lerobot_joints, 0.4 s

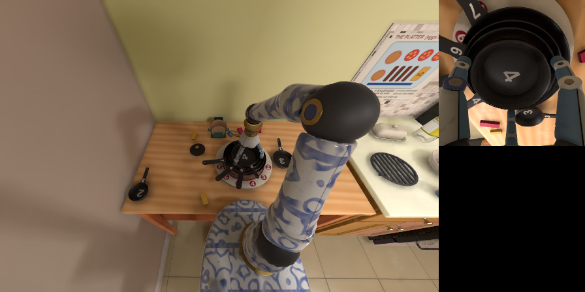R joints 20 20 26 118 -12 45 58, 450 15 102, 0 0 -100, 71 -70 0, 142, tips 0 -83 147, 71 39 148, -68 37 147. Torso joints 569. Base. Head 0 52. Camera 16 151 706, 62 0 -78, 0 -100 0
{"j1.pos": 20.3, "j2.pos": 19.6, "j3.pos": 26.2, "j4.pos": 117.6, "j5.pos": -12.0, "j6.pos": 45.5, "j7.pos": 57.8, "grip.pos": 100, "thumb_x.pos": 0.0, "thumb_y.pos": -82.9, "thumb_z.pos": 147.2, "index_x.pos": 70.7, "index_y.pos": 38.5, "index_z.pos": 147.6, "middle_x.pos": -68.0, "middle_y.pos": 37.4, "middle_z.pos": 147.0, "t1.pos": 568.7, "forward.pos": 0.0, "left.pos": 0.0, "turn_left.pos": 0.0, "pan.pos": 0.0, "tilt.pos": 51.6}

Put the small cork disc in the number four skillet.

{"j1.pos": 20.6, "j2.pos": 18.8, "j3.pos": 26.4, "j4.pos": 117.2, "j5.pos": -11.5, "j6.pos": 46.5, "j7.pos": 57.4, "grip.pos": 100, "thumb_x.pos": 0.0, "thumb_y.pos": -82.3, "thumb_z.pos": 147.3, "index_x.pos": 70.5, "index_y.pos": 40.6, "index_z.pos": 146.5, "middle_x.pos": -70.0, "middle_y.pos": 39.9, "middle_z.pos": 147.0, "t1.pos": 568.7, "forward.pos": 0.0, "left.pos": -0.1, "turn_left.pos": 0.0, "pan.pos": 0.0, "tilt.pos": 51.6}
